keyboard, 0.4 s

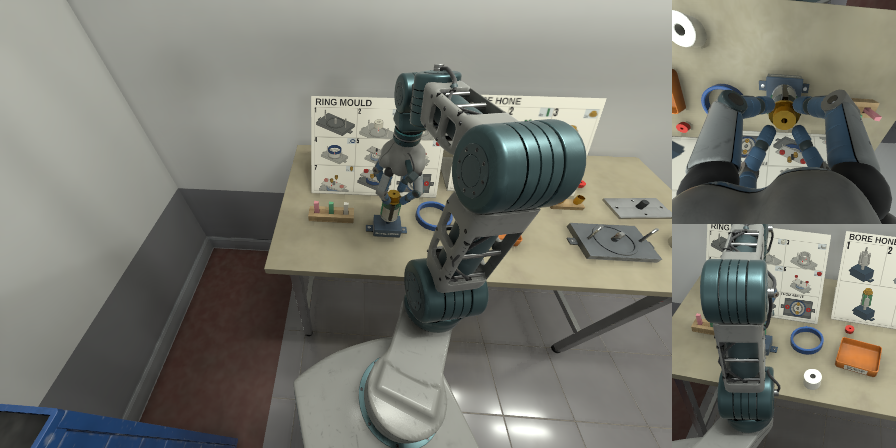R 153 499 527, 0 100 0, -71 0 70, 41, tips 0 -30 158, 30 0 157, 0 30 158, -30 0 158. Camera 653, 0 77 64, 100 0 0

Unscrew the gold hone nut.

> e51
